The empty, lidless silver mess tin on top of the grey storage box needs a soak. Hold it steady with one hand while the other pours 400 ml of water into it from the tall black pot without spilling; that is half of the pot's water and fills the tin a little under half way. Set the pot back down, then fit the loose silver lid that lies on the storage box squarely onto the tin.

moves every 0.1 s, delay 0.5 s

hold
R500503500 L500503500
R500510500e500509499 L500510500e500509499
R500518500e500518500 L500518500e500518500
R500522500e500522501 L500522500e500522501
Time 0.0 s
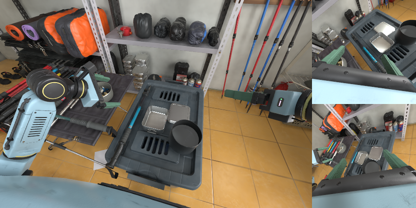C548 R560568316460551576591531528110e609593229 L453590343547566559543541420110e395600261

R500520500e500521502 L500519500e500521502
R500514500e501516503 L500514500e500516502
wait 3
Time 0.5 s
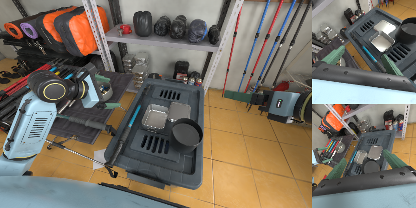C548 R560569316460551576591531528110e609592229 L453591343547566559543541420110e395599261

hold
hold
R500503499500498499497 L505502499499499500497
R500506498500496498500 L512505499498498501500
R501512497500493496500 L523509499496497501497
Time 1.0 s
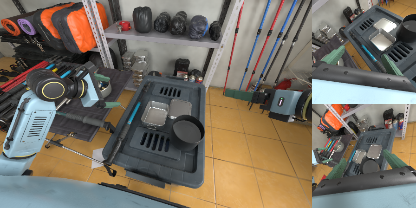C548 R560568316460551576591531528110e609593229 L453590343547566559543541420110e395600261

R502517496500489494500 L532513498493496501500
R502520495499487493500 L540516497492495502497
R502521494499486492497 L544518496491494502500e549515518
R502522494499485492500 L546518496490494502497e554515515
R502522494500485492497 L547518496490494502500e556511511
R502522494500486492500 L546518496491494503497e564511502
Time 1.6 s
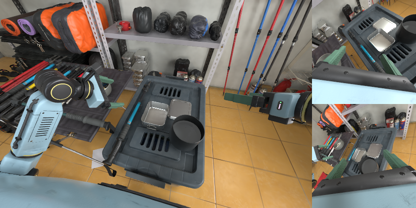C548 R560572315456553573590527535108e611592226 L460593342545569557545538419104e401603266

R502523493499486492497 L547518495491494503500e572510493
R503523493499485492500 L547518496491494502497e573504488
R503521494499485492497 L546518496491494502500e569498485
R503522494499486492500 L547518495491494502497e560492487
R503522494500486492497 L546517496491494502500
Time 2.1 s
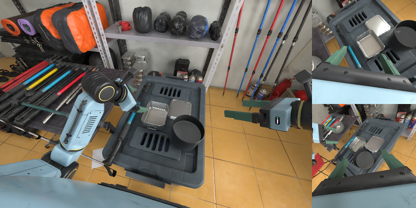C548 R561582312447559560581516556101e614590222 L481602341537579550552527419098e423608273

R503522493500485492500 L542516496492495502497
R503522493499485492497 L536514496493495502500e521490506
R503522494499486492500 L526510497495496501497e512492507
R503522494499486492497 L516506499497498500500
R503520494499486492500 L507502499498499500497
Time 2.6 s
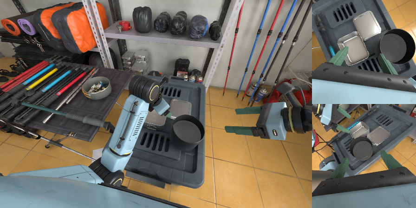C548 R562594308442569544565506576095e616587221 L507611338528588539560515422089e460609267

R504518494500488493497
R503514496500492495500 L500500500500500500497
R502509498500495497497
R500503499500497499500 L500501500500501500497
R500501500500499500497
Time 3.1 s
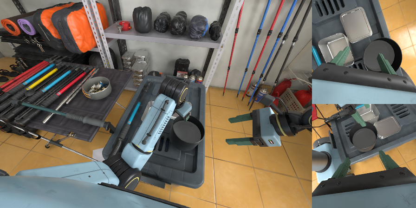C548 R564607305443578526539498592086e617586224 L524618337522593530566508425081e472604269

R500500500 L499500500500500500497
R500500500500500500497
L500500500500500500497
R500500500500500500497
L500500500500500500497
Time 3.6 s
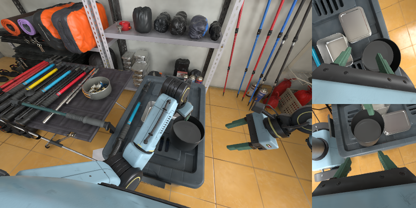C548 R565612303445582519528496596080e617586224 L524618336522593530566508425074e472604269

R500500500500500500497
L500500500500500500497
R500500500500500500497
L500500500500500500497
R500500500500500500497
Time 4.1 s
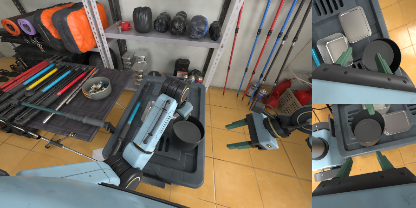C548 R565612303445582519527496596071e617586224 L524618337522593529566508425066e471604269

L500500500500500500497
R500500500500500500497
L500500500500500500497
R500500500500500500497
L500500500500500500497
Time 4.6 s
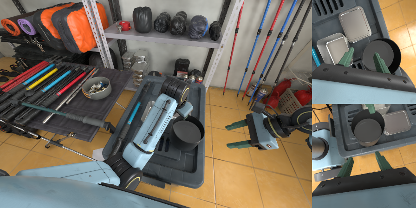C548 R565612303445582519527496596065e617586224 L524618337522593529566508425059e471604269

R500500500500500500497
L500500500500500500497
R500500500500500500497
L500500500500500500497
R500500500500500500497
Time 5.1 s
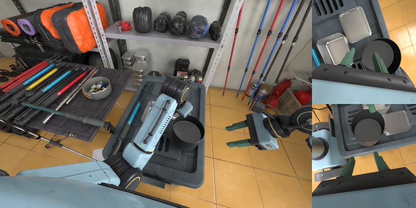C548 R565612303445582519527496596056e617586224 L524618337522593529566508425051e471604269

hold
R500500500500500500497
hold
R500500500500500500497
L500500500500500500497
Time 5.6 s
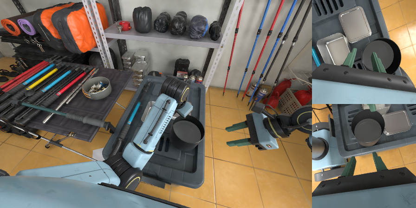C548 R565612303445582519527496596050e617586224 L524618337522593529566508425044e471604269

R500500500500500500497
hold
R500500500500500500497 L500501500
L500505501
R500500500500500500497 L500510501
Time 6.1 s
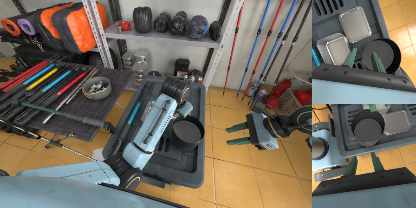C548 R565612303445582519527496596041e617586224 L524618337522593529566508425044e471604269

L499518502
L499523502
L498525501
L498523501
L498522501e491505496
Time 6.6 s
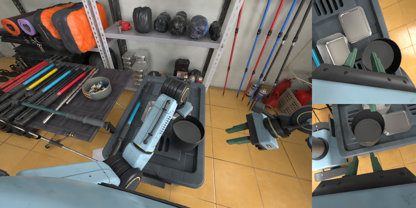C548 R565612303445582519527496596032e617586224 L524620337522593530566508425041e471604269

L498520501e491505497
L498516500
L499511500
hold
hold
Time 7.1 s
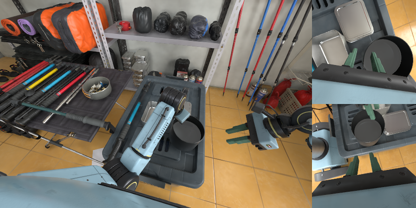C548 R565612303445582519527496596032e617586224 L523632338522593529566508425041e468607266

L500500500500500500460
hold
hold
hold
hold
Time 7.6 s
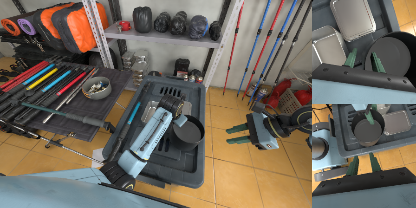C548 R565612303445582519527496596032e617586224 L523638338522593529566508425041e466608265

L499500501
hold
hold
L499495501501500500500
L499490501
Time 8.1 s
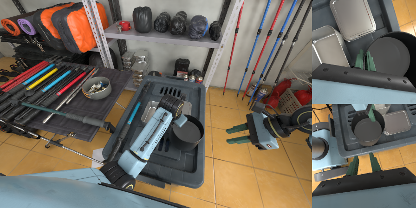C548 R565612303445582519527496596032e617586224 L523638337523593529566508425007e466608265

L501485500499500498500
L502482499498500496500
L502481499497500494500
L503482499496500493500
L503479498495500494500
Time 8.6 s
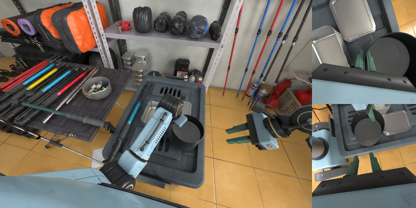C548 R565612303445582519527496596032e617586224 L523637337522593529566508425007e467607265

L502480498495500494500
L502482498495500494500e502497506
L501485498495500495500
L501486499496500495500
L501489499497500496500
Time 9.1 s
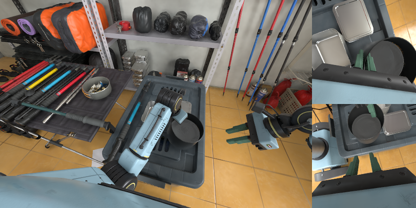C548 R565612303445582519527496596032e617586224 L523629337528592527566501425008e469606266

hold
L501497499497500498500
hold
L500497499
L500497499498500498500
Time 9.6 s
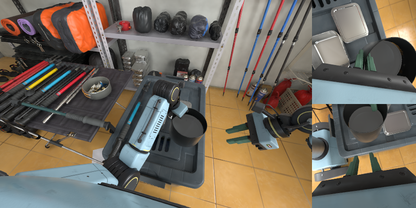C548 R565612303445582519527496596032e617586224 L524622337535591521566492425008e470605268

hold
L498497500498499498500
L495497501
L490497505498498499500
L483496510498496499500
